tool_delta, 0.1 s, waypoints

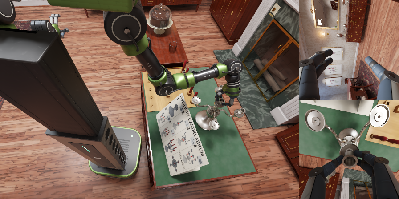R 447 764 473, -1 100 1, -44 -1 90, 20, tips 0 -19 144, 12 19 146, -12 17 146. L -559 585 926, -12 18 98, 2 98 -18, 80, tips 0 49 146, 12 -48 147, -12 -48 147. Base. Camera 1817, 2 85 53, 100 -2 0

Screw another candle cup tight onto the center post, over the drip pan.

R500499500501500562485t500516494i500487496m500486495 L500500500499500501501t500500500i500500500m500500500 B500500500
